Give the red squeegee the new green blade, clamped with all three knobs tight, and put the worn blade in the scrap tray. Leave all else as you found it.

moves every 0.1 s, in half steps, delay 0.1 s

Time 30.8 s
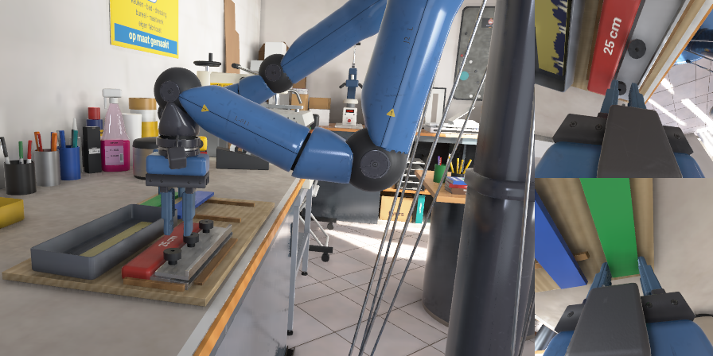C511 R435575556500600500402500520049e507487537 L465559427500600500600500499022e541522415

R507436496 L546516513500524500500
R514438491 L546520513500522500500
R531456481500502500500 L532526508500514500500
R549478471 L515530503
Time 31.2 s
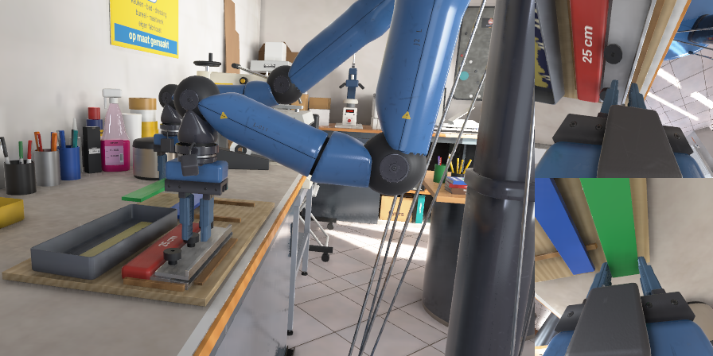C511 R436565556500600500402499521049e513495535 L473562430500600500599500485022e550523414

R571494457500504498500 L504532501
R587500445498506498500 L500528500500500500478
R598502441 L502516500
R602500440500504500500
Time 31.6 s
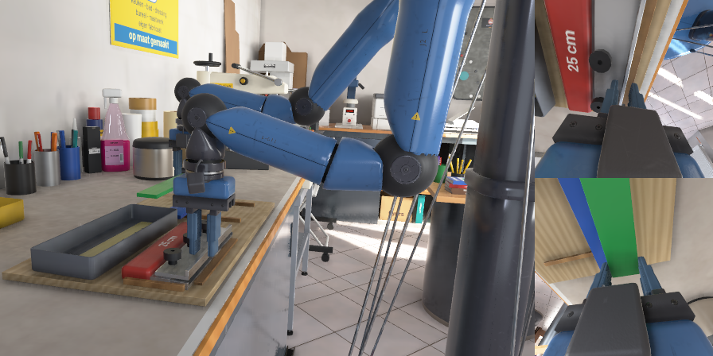C511 R451560547499600501403499524049e529509529 L476569430500600500598500481022e553524413

R604500440500506498500 L502500500
R603502438498506498500
R602504438498506498500
R602504438
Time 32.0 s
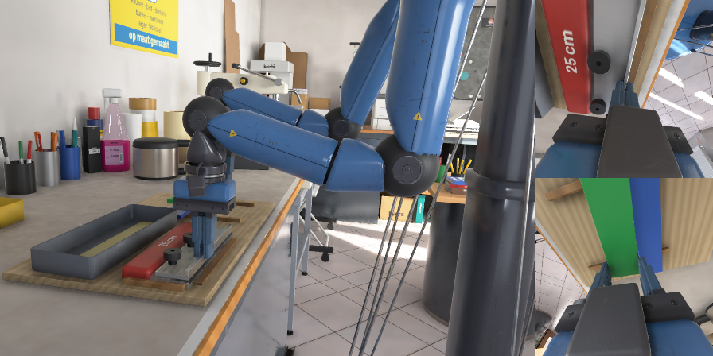C511 R473560534499600501404499527049e550520522 L476570430500600500598500481006e553524413

R600502438498504498500
R602502438498506498500
R602502438500506500500 L498498500500500498500
R597502437500504500500 L496494501499500496500
